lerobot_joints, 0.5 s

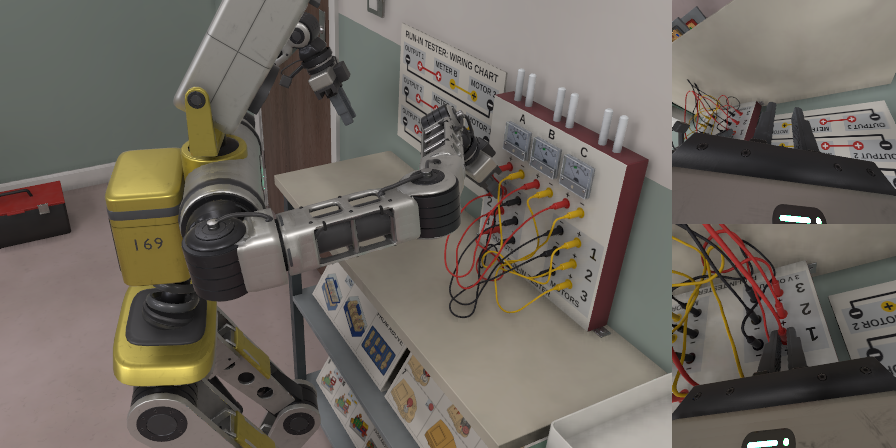R joints 96 -5 -93 70 62 -69 65, 561 139 165, 61 19 -77, -30 95 0, 10. L joints 142 107 -103 129 99 -100 9, 309 389 234, 44 -15 -88, 30 95 -1, 23. Torso joints 343. Base. Camera 111 -972 798, 10 85 -52, 99 -13 -1
{"right_j1.pos": 96.4, "right_j2.pos": -5.4, "right_j3.pos": -93.0, "right_j4.pos": 70.0, "right_j5.pos": 62.0, "right_j6.pos": -69.0, "right_j7.pos": 65.1, "right_grip.pos": 9, "left_j1.pos": 142.2, "left_j2.pos": 107.2, "left_j3.pos": -103.2, "left_j4.pos": 129.4, "left_j5.pos": 99.4, "left_j6.pos": -100.0, "left_j7.pos": 9.2, "left_grip.pos": 21, "t1.pos": 343.3, "forward.pos": 0.0, "left.pos": 0.0, "turn_left.pos": 0.0}

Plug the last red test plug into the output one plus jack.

{"right_j1.pos": 95.3, "right_j2.pos": -7.2, "right_j3.pos": -93.3, "right_j4.pos": 64.6, "right_j5.pos": 60.7, "right_j6.pos": -65.9, "right_j7.pos": 62.2, "right_grip.pos": 0, "left_j1.pos": 142.0, "left_j2.pos": 106.9, "left_j3.pos": -103.7, "left_j4.pos": 128.9, "left_j5.pos": 99.1, "left_j6.pos": -99.5, "left_j7.pos": 8.9, "left_grip.pos": 21, "t1.pos": 343.2, "forward.pos": -0.2, "left.pos": -0.1, "turn_left.pos": 0.0}
